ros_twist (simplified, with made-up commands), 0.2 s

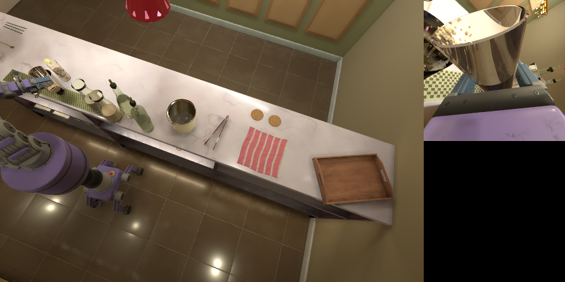R 500 153 221, 70 -66 -29, -9 -48 87, 80. Base. Camera -87 -975 1339, 34 2 -94, 20 -98 5

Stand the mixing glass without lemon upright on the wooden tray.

twist: {linear: {x: -0.072, y: -0.028, z: 0.026}, angular: {x: 0.47, y: -0.44, z: -0.31}}
gripper: {position: 0.071}
cmd_vel: {linear: {x: 0.000, y: 0.000}, angular: {z: 0.00}}
